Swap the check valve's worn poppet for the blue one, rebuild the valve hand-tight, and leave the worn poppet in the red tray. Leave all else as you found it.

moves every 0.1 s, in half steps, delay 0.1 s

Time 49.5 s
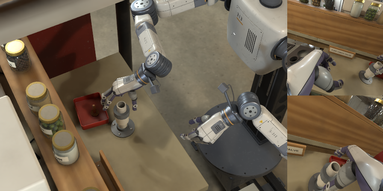C554 R476853498479596483403478494094t515493624i524601626m506601625r490541565l478540558e499827590 L535840465438568539553499585030t515484624i515422625m506456574r490460566l478461559e639860444

R492502492525508511500l501499501e512472458
R487504486514504507500r500500501e510484469
R477504477e510492474
R467504469500498500500
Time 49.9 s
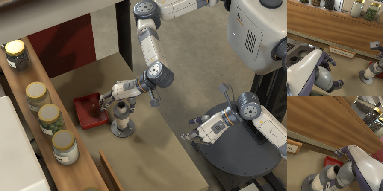C554 R474854496473596499404472495094t515492624i524601626m506601625r490540566l479539560e502823581 L535840465438567539553499585030t515484624i515422625m506456574r490460566l478461559e639860444

R457502467500496500500
R449502479t501507502
R442502497499496503500t499510503 L497500499
R449502523499496503500t495512503
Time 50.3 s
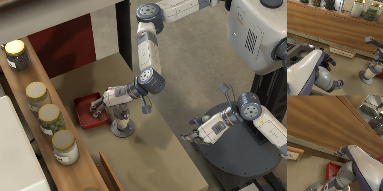C554 R466854490473596498404473493096t521486622i524601626m506601625r490540566l479539560e504822576 L535840465437567539553499585030t515484624i515422625m506456574r490460566l478461559e639860444

R460502544500494500500t491511503
R482504554500494500500
R505504557500494500500t485497500e476506565
R532502543500494500500t487491497e482502549
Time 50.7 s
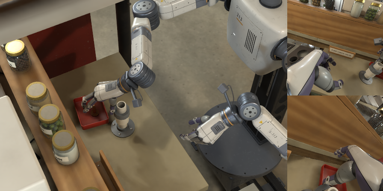C554 R459855497472596497404472491080t518506627i524601626m506601625r490540566l479539560e501823583 L534840465438567539553499585030t515484624i515422625m506456574r490460566l478461559e639860444

R548502525500492500500t492487497e489500533
R556502499t497485496e498502510
R555502480500496500500t503485497e505504487
R541502460499496498500t507488498
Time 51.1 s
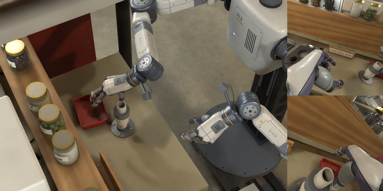C554 R467855502472596496405472487090t502496623i524601626m506601625r490540566l479539560e498823590 L535840465438567539553499585030t515484624i515422625m506456574r490460566l478461559e639860444

R522502446499496498500t511493500
R495502445500496500500t513499501
R475502452500496500500t513505503
R458502470t509509504
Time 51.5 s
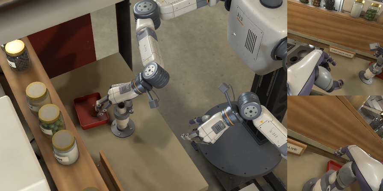C554 R470855492473596496405472484096t513481620i524601626m506601625r490540566l479539560e501823582 L535840465437567539553499585030t515484624i515422625m506456574r490460566l478461559e639860444

R448502490498496501500t504512504
R449502514t500513504
R456502535498496501500t495512503
R476504550500496500500t493508502e479498555
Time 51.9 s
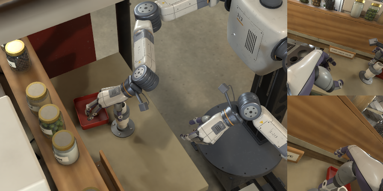C554 R462855490473596495406472482094t529493624i524601626m506601625r490540566l479539560e502823580 L535840465437567539553499585030t515484624i515422625m506456574r490460566l478461559e639860444

R497504558500494500500t487502501
R524504550500492500500t487493499
R545504533t485486497
R558504507502494499500t490481496
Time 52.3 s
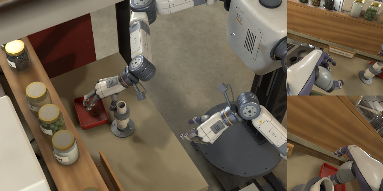C554 R461855500473596494406472480076t515510627i524601626m506601625r490540566l479539560e498823591 L534840465438568539553499585030t515484624i515422625m506456574r490460566l478461559e639860444

R561504484502494499500t497479496
R547502462500494500500t505483497
R530502449t509491498
R504502446499496498500t512497501
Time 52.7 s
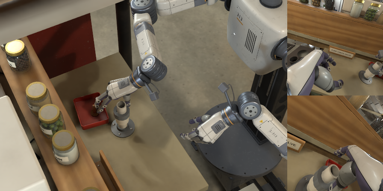C554 R471856497473596494407472476096t504485620i524601626m506601625r490540566l479539560e498824590 L535840465438567539553499585030t515484624i515422625m506456574r490460566l478461559e639860444

R482502449499496498500t512503502
R460502465498496501500t510507503e508490474
R450502485t505510504
R448502510498496501500t500511504
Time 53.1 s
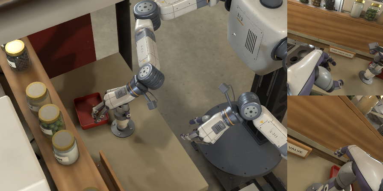C554 R467856487474596493408473473096t522483621i524601626m506601625r490540566l479539560e501823582 L535840465437567539553499585030t515484624i515422625m506456574r490460566l478461559e639860444

R454502529500496500500t495511504
R471504548501496502500t493509503
R490504557501494502500t487503501
R517506554500492500500t485495499
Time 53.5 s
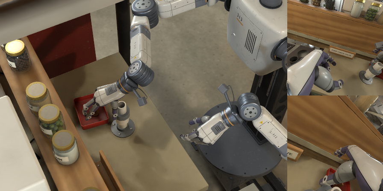C554 R459856493473596492408472472082t529505627i524601626m506601625r490540566l479539560e500823586 L535840465438567539553499585030t515484624i515422625m506456574r490460566l478461559e639860444

R540504541t485487497
R556504517502494499500t488480495e494502522
R561502490502494499500t496479495e500498500
R553502468500494500500t503483496e506498478
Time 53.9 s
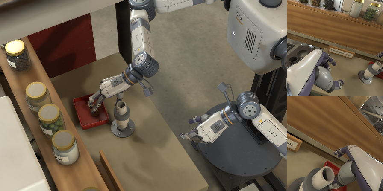C554 R466856500473596491409472469088t504499624i524601626m506601625r490540566l479539560e497824595 L535840466438568539553499585030t515484624i515422625m506456574r490460566l478461559e639860444

R536502453499494498500t508489498
R511502447t511496500
R490500448498498501500t512502502
R467500460498496501500t511506503
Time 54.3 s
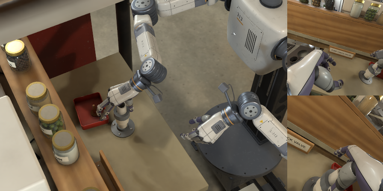C554 R472857491475596491410473465096t508481619i524601626m506601625r490540566l479539560e499824589 L535840465437567539553499585030t515484624i515422625m506456574r490460566l478461559e639860444

R450500476t508510504
R445500500500496500500t502511504
R450500524t496513504
R463500545498496501500t494511503e482494549
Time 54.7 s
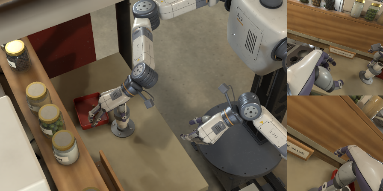C554 R464856486475596490411473463096t529487622i524601626m506601625r490540566l479539560e501824584 L535840465437567539553499585030t515484624i515422625m506456574r490460566l478461559e639860444

R478502558501496502500t486510503e481498561
R503504560501494502500
R530508552502492499500t480490499
R545508533502492499500t481479497
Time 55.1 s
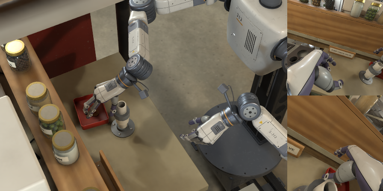C554 R460856496474596488412472463071t524515627i524601626m506601625r490540566l479539560e498823593 L534840465438567540553499585030t515484624i515422625m506456574r490460566l478461559e639860444

R551504510502492499500t486473495
R536502497t495474494
Rt502481495
R504502498t505489497
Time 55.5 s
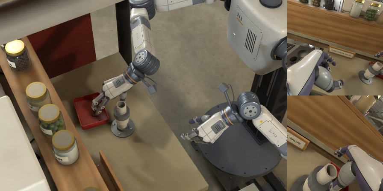C554 R468856498475596488413472459096t503489622i524601626m506601625r490540566l479539560e497825598 L535840465438567539553499585030t515484624i515422625m506456574r490460566l478461559e639860444

Rt508500501
R503500503t508508503i500495499m500493500
R515502504502500495500t507517504i500489500m500487500
R526504504504500489500t505507503i500490500m500487501
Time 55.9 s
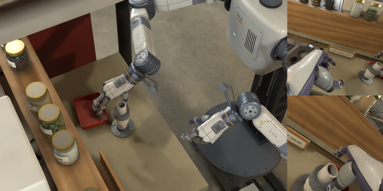C554 R468857499475596489413473459095t510487622i524597626m506597625r490540566l479539560e497825598 L535840465438567539553499585030t515484624i515422625m506456574r490460566l478461559e639860444

R531508497508500483500i500489500m500488501
R532510488510500478500i500489500m500488500
R527512486511500475500i500490500m500488500e505488472
R519512489511500475500i500489500m500488500e506490473
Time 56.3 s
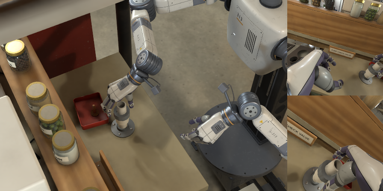C554 R475859498488599494410487457074t514492624i524583626m506581626r490540566l479539560e497825595 L535840465438567539553499585030t515484624i515422625m506456574r490460566l478461559e639860444

R511510495510500483500i500490500m500495500
R506510499506500489500i500494500m501499500
R507510501t500510502i499495499m500494498r500500499l500500499
R507508501501500497500t501526503i498487497m500486495r500500497l500500498
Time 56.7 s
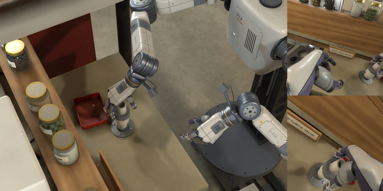C554 R477860497499600499409499458070t515493624i524578626m506578626r490540566l479539560e498823591 L535840465438568539553499585030t515484624i515422625m506456574r490460566l478461559e639860444

Rt502542500i498479495m499478492l500500497
Rt502541497i498478495m500477492r500500497l501500497
R510504502502502499500t502536496i498478495r500500497
R508504503502510499500m500478492r500500497l501501498
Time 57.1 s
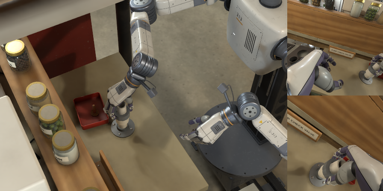C554 R477861497499600500409499458052t515509627i525576625m506576625r490540563l479539556e498824591 L535840465438568539553499585030t515484624i515422625m506456574r490460566l478461559e639860444

R507504501499526498500t502534495m499477492r500500497l500500498
R507504501499540498500t504534495r500500497l500500498
R508504503502548499500l500500498
R508504503502550499500t509534496r500501497l500501498
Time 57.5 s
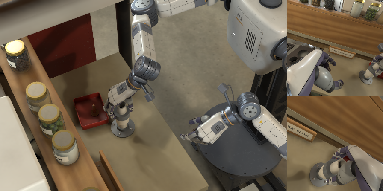C554 R477861497500600499403499477051t510510627i525575625m506576625r490540559l479539554e499824587 L535840465438568539553499585030t515484624i515422625m506456574r490460566l478461559e639860444

R508504503502552499500
R508504503502550499500t511534496l500501499e519494454
R508504503501534497500
Rt518534496i495479494m498475491r499501499l500501499
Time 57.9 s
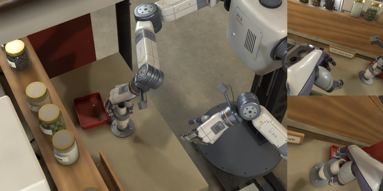C554 R477861497499600499400499509050t505511626i527574625m507577625r490541557l479540552e503823579 L535840465438568539553499585030t515484624i515422625m506456574r490460566l478461559e639860444

Rt521534496m498474491
Rt522534496r500501499l500501499
Rt516526499i496484496m498480494
R509504505502508499500t502509500i498495499m499493498
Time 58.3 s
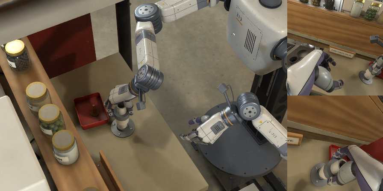C554 R477861497500600499401500511050t510510627i526574625m508577625r490542556l478542551e503823578 L534840465438568539553499585030t515484624i515422625m506456574r490460566l478461559e639860444

R509504505502510499500t495499499i500501500m500501500r500499500l500499501
R509504505502510499500t495497499i500503500m500503500
R506502504502510499500t496495499i500504500m500503500
R503496503500508500500t502487499i500522500m499521500r500498503l501498502
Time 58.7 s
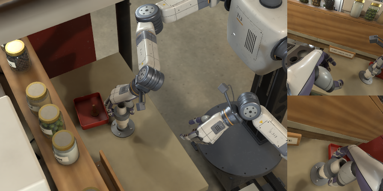C554 R477861497500600499401500515057t506508626i527578625m508582625r490541556l478541552e504823577 L535840465438567539553499585030t515484624i515422625m506456574r490460566l478461559e639860444

R502486504496504500500t506485499i500526499m498523499r500499506l501499505
R502474504488502503500t507487499i496519499m498517499r500500505l501499505
R503464507485502505500t506495499i496504499m499502499r500500504
R506458515478504505500t504501500i497497500l500500502e481486541
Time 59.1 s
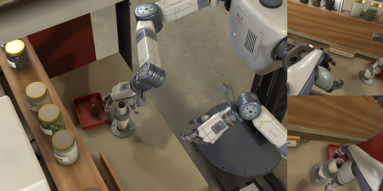C554 R478857498498600494402500518095t512493624i525603625m506604625r490540562l479539556e503823578 L535840465438567539553499585030t515484624i515422625m506456574r490460566l478461559e639860444

R512456523472504506500m500496500r500500502l500500502e475478557
R519462533467502506500t501501500i500499500r500500502e474490566
R526470539467502506500r500500502l500500502e478508573
R528476542466502506500r500500502
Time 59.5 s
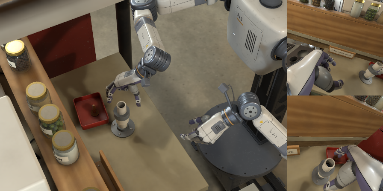C554 R481849502494596474402499520090t515495624i524600625m506599625r490540565l478539559e499820588 L535840465438567539553499585030t515484624i515422625m506456574r490460566l478461559e639860444

R528478544466504506500
R528478544466504506500l501500500
R529480546466502506500
R528482544466502506500
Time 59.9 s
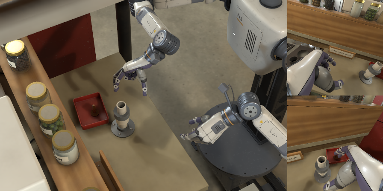C554 R487843510488586451403499522090t515495624i524600625m506599625r490540566l479539560e496825603 L535840465438567539553499585030t515484624i515422625m506456574r490460566l478461559e639860444

R528482544466502506500
R526484539470502507500e503516556
R523486532476502504500
R515490520484500503500
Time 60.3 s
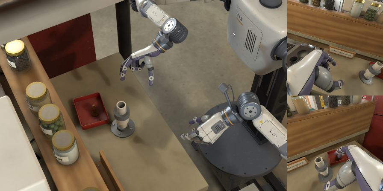C554 R492839519483572433403499524090t515495624i524600625m506599625r490540566l479539559e496830617 L535840465438567539553499585030t515484624i515422625m506456574r490460566l478461559e639860444

R507494512490500502500
R502498505494500501500
R501500502
hold
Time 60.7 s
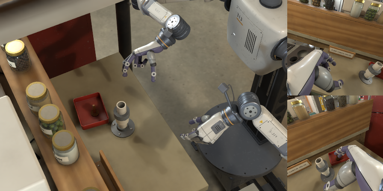C554 R494838521482567428403500524090t515495624i524600625m506599625r490540566l479539559e496831621 L535840465438567539553499585030t515484624i515422625m506456574r490460566l478461559e639860444

hold
hold
hold
hold
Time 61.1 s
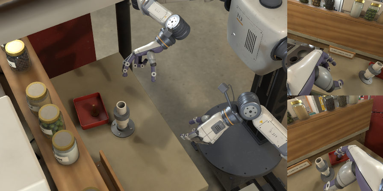C554 R494838521482567428403500524090t515495624i524600625m506599625r490540566l479539559e496832621 L535840465438567539553499585030t515484624i515422625m506456574r490460566l478461559e639860444

hold
hold
hold
hold
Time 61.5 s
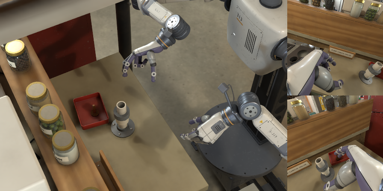C554 R494838521482567428403500524090t515495624i524600625m506599625r490540566l479539559e497832621 L535840465438567539553499585030t515484624i515422625m506456574r490460566l478461559e639860444

done
